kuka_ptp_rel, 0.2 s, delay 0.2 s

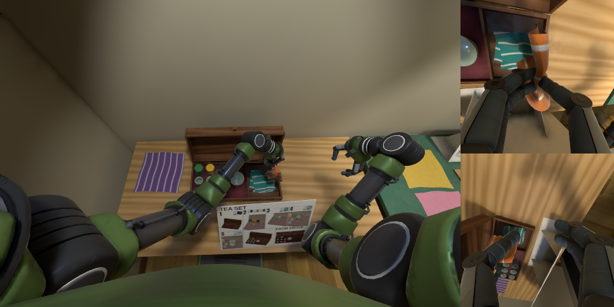R joints 38 8 120 37 -105 132, 446 -422 372, 0 0 -100, -88 -47 0, 50, tips 0 -34 146, 12 33 147, -12 33 147. L joints -34 20 76 44 -63 121, 510 -186 236, 2 -23 -97, 9 -97 23, 0, tips 0 8 145, 12 -7 147, -12 -7 146. Torso joints 841. Base. Head 3 60. Camera 100 2 1030, 49 3 -87, 5 -100 0

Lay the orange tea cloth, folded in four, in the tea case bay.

R: PTP_REL {A1 -0.05, A2 -0.04, A3 0.10, A4 -0.03, A5 -0.01, A6 0.05}
R: GRIP(50.2)
L: PTP_REL {A1 -1.59, A2 3.53, A3 -10.12, A4 5.93, A5 6.70, A6 -6.51}
